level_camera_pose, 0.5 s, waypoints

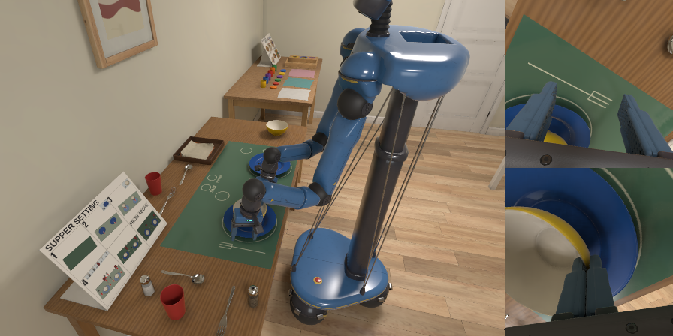R 38 884 1025, -19 95 -25, 74 30 60, 5. L -36 818 762, -17 98 4, -97 -16 -18, 69. Base. Camera 1719, 0 56 83, 100 1 0
R510721506481595475574530560005 L491704440483598504403484482069 B500500500

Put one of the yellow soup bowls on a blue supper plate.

R510723506480594473574533559000
